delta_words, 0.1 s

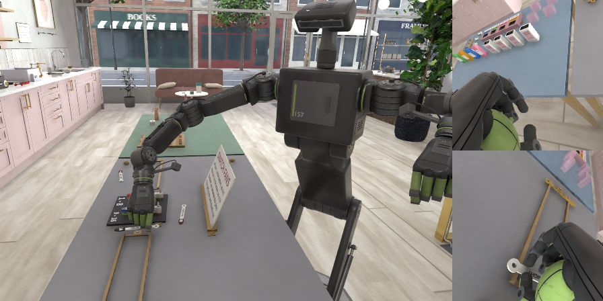R -226 532 812, -1 100 -1, 15 -1 -99, 1, tips 17 34 107, 19 57 108, 7 44 67, -10 42 59, -21 40 54. L 403 295 561, 0 100 -1, 74 1 67, 8, tips 17 -30 107, 18 -64 108, 7 -43 74, -10 -40 66, -22 -39 60. Base. Camera 561, 1 32 95, 100 -2 0

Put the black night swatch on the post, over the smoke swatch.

R left 3 up 27 away 20 tipaway 0 close 1t501503498i500497499m500500500r501500500l500500500 L right 0 close 1t500500500i500500500m500500500r500500500l501500500 B500500500
